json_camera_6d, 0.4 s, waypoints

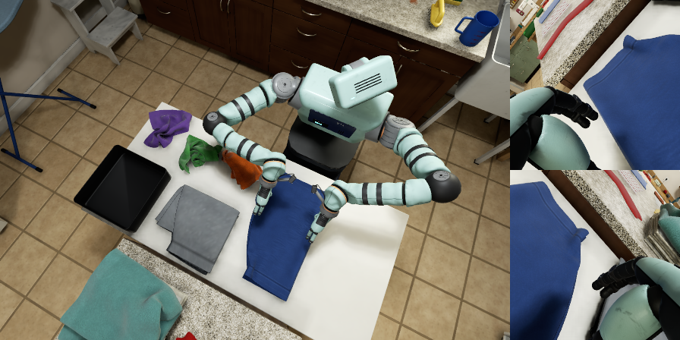R 32 130 1117, -2 37 93, -45 83 -34, 72, tips 13 -3 104, 18 82 105, 3 82 105. L 218 219 1081, -1 37 93, 46 -82 34, 72, tips 12 3 104, 18 -81 105, 4 -82 105. Base. Camera 2014, 1 -37 -93
{"right": {"position": [0.032, 0.130, 1.117], "rotation": [0.891, 0.427, -0.153, -0.453, 0.825, -0.337], "gripper": 0.072, "thumb": [0.013, -0.003, 0.104], "index": [0.018, 0.082, 0.105], "middle": [0.003, 0.082, 0.105]}, "left": {"position": [0.218, 0.219, 1.081], "rotation": [-0.890, -0.426, 0.161, 0.456, -0.824, 0.337], "gripper": 0.072, "thumb": [0.012, 0.003, 0.104], "index": [0.018, -0.081, 0.105], "middle": [0.004, -0.082, 0.105]}, "base": [0.000, 0.000, 0.000]}

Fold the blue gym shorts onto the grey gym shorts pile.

{"right": {"position": [0.027, 0.174, 1.221], "rotation": [0.891, 0.427, -0.154, -0.454, 0.825, -0.337], "gripper": 0.072, "thumb": [0.013, -0.003, 0.104], "index": [0.017, 0.082, 0.105], "middle": [0.003, 0.082, 0.105]}, "left": {"position": [0.218, 0.264, 1.184], "rotation": [-0.894, -0.419, 0.158, 0.448, -0.826, 0.342], "gripper": 0.072, "thumb": [0.013, 0.003, 0.104], "index": [0.018, -0.082, 0.105], "middle": [0.003, -0.082, 0.105]}, "base": [0.000, 0.000, -0.001]}
